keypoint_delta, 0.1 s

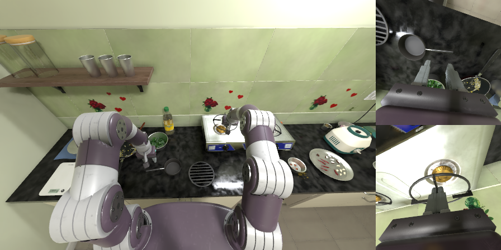R 275 640 626, 7 87 50, -99 0 15, 3. L -221 676 367, 0 100 8, -99 0 -10, 40. Base. Head 0 46. Camera 871, 0 72 70, 100 0 0

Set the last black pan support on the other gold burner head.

R497504499496500501505500499 L497495498500500504500500505 E499500
